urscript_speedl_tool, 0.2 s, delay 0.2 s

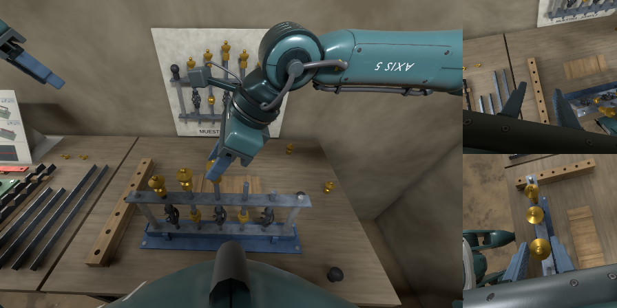R -32 246 231, -46 89 1, 2 0 100, 36. L -376 141 374, 18 90 39, 89 1 -45, 44. Base. Head 0 43. Camera 565, 0 69 73, 100 0 0

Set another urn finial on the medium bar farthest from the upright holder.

speedl(in_tool([-0.022, 0.000, -0.050, 0.00, 0.00, 0.00]), a=5) # right
rq_move(149) # right
speedl(in_tool([0.000, 0.000, 0.000, 0.00, 0.00, 0.00]), a=5) # left
rq_move(153) # left
set_base([0.000, 0.000, 0.00])
set_head([0.00, 0.00])
